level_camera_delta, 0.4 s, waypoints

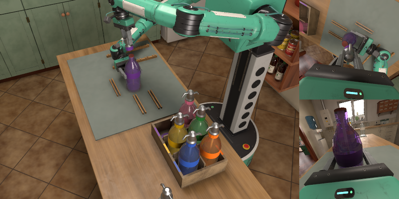R -100 946 1121, 46 0 -89, -89 -2 -46, 79. L -116 776 1159, 16 97 -18, -64 24 73, 27. Base. Camera 1055, -1 71 70, 100 2 0

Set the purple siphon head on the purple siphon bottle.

R501499500500500500490 L502502495500500500474 B500500500
